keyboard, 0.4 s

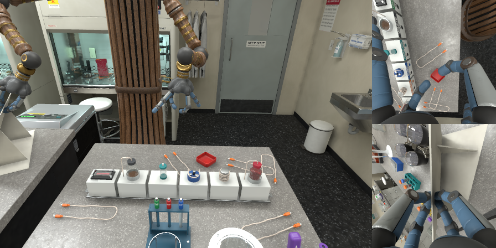R -896 466 1013, -55 79 -28, 81 44 -38, 4, tips 0 -13 178, 11 1 178, 1 11 178, -11 -1 178. L -36 491 1072, -13 99 -7, -62 -2 78, 34, tips 0 27 163, 146 0 158, 0 -27 163, -146 0 157. Base. Camera 812, 1 47 88, 100 -2 0

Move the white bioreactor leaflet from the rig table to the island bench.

R> d1 f1 s1 x4
